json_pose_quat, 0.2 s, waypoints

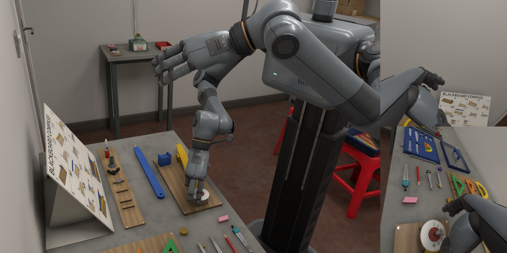R 445 -77 74, -12 -8 -99, 83 54 -14, 96, tips 17 -13 122, 29 105 124, 6 107 125, -13 40 67. L 612 1 558, -10 -76 -64, -99 12 2, 96, tips 17 13 122, 29 -106 124, 6 -107 125, -18 -107 121. Camera 1057 527 791, -59 -64 -49, -76 65 6
{"right": {"position": [0.445, -0.077, 0.074], "rotation": [0.031, -0.473, -0.878, 0.064], "gripper": 0.096, "thumb": [0.017, -0.013, 0.122], "index": [0.029, 0.105, 0.124], "middle": [0.006, 0.107, 0.125], "ring": [-0.013, 0.040, 0.067]}, "left": {"position": [0.612, 0.001, 0.558], "rotation": [0.325, 0.602, -0.675, 0.277], "gripper": 0.096, "thumb": [0.017, 0.013, 0.122], "index": [0.029, -0.106, 0.124], "middle": [0.006, -0.107, 0.125], "ring": [-0.018, -0.107, 0.121]}}

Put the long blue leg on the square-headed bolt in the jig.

{"right": {"position": [0.457, -0.141, 0.074], "rotation": [0.015, -0.576, -0.816, 0.052], "gripper": 0.071, "thumb": [0.017, 0.007, 0.124], "index": [0.028, 0.092, 0.125], "middle": [0.006, 0.092, 0.125], "ring": [-0.013, 0.040, 0.066]}, "left": {"position": [0.612, 0.000, 0.558]}}
